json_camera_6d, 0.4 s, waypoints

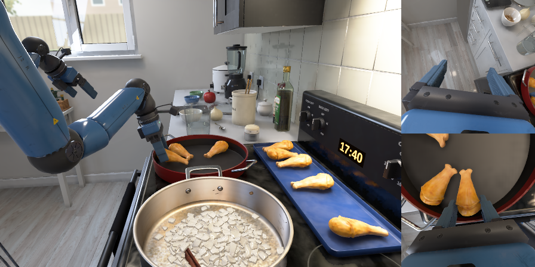R -122 68 829, 31 88 35, 8 34 -94, 54. L -453 -154 957, 27 48 83, 93 10 -36, 94. Base. Camera 388, -3 -94 -34
{"right": {"position": [-0.122, 0.068, 0.829], "rotation": [0.947, -0.321, -0.032, 0.083, 0.339, -0.937], "gripper": 0.054}, "left": {"position": [-0.453, -0.154, 0.957], "rotation": [0.260, -0.869, 0.420, 0.926, 0.102, -0.363], "gripper": 0.094}, "base": [0.000, 0.000, 0.000]}

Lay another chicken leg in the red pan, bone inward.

{"right": {"position": [-0.121, 0.084, 0.834], "rotation": [0.948, -0.316, -0.029, 0.084, 0.339, -0.937], "gripper": 0.068}, "left": {"position": [-0.453, -0.154, 0.957], "rotation": [0.261, -0.869, 0.420, 0.926, 0.102, -0.363], "gripper": 0.094}, "base": [0.000, 0.000, 0.000]}
